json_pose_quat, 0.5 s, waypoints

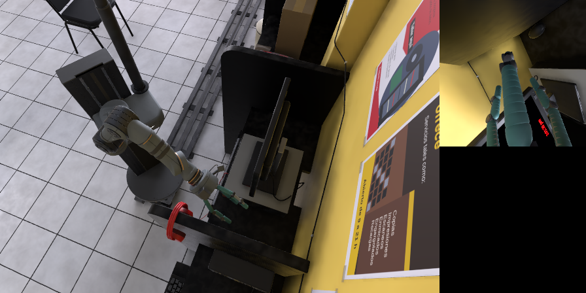R 731 204 303, 77 35 -53, -31 -53 -79, 91. Base. Camera 932 36 1369, -39 23 -89, 56 83 -4
{"arm": {"position": [0.731, 0.204, 0.303], "rotation": [0.352, -0.810, 0.334, -0.330], "gripper": 0.091}, "base": [0.000, 0.000, 0.000]}

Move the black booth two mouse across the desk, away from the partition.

{"arm": {"position": [0.792, 0.225, 0.120], "rotation": [0.416, -0.730, 0.456, -0.294]}}
